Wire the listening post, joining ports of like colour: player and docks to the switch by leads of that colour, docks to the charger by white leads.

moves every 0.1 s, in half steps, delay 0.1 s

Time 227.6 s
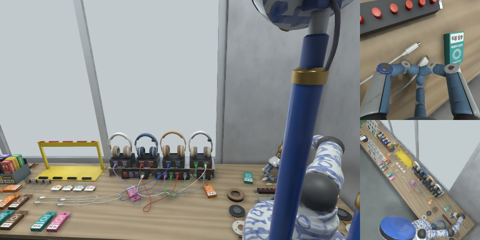C519 R627682501455589494445478581001t500489631i506503629m492505631e654596430

R500478500m505496497
hold
Ri497499499
Ri498499499m504497497
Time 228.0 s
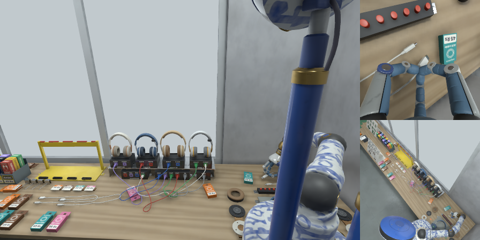C519 R626678501455589494445478581001t500490632i506502630m492505632e654593430

R500496500t500503499i498500500m503497498
R500478496500502500500
R499452492500506500500
R499424490500520500500m503498498
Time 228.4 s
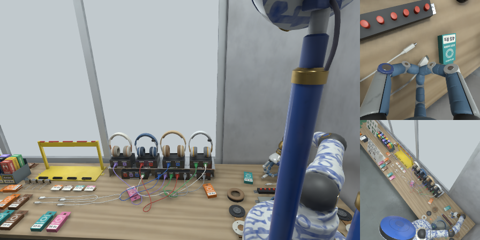C519 R626676501455589494446478581001t500490632i505503631m492505632e654592429

R499402490500536502500m504497497e528422451
R501386494500552502500t500503498i497499498e527408438
R502376498500564502500t500504498m505496497
R500376500500570504500i496498498m506496496
